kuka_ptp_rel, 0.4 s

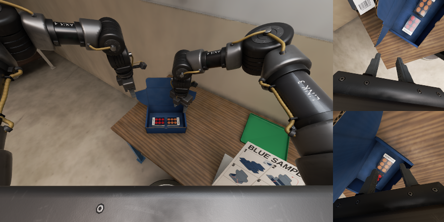R joints 96 5 -116 86 -67 5 32, 545 -78 162, 5 -5 -100, -66 -75 1, 54. L joints 106 21 -113 94 -69 8 -90, 577 174 255, 11 -1 -99, -95 -29 -10, 39. Torso joints 847. Base. Head 0 54. Camera 124 0 713, 59 0 -81, 0 -100 0

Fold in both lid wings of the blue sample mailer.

R: PTP_REL {A1 7.04, A2 1.83, A3 -4.98, A4 6.73, A5 4.25, A6 1.08, A7 -28.29}
R: GRIP(49.0)
L: PTP_REL {A1 0.21, A2 -2.72, A3 -1.37, A4 -7.17, A5 -0.06, A6 5.14, A7 -9.46}
SET_torso({t1 -3.1})
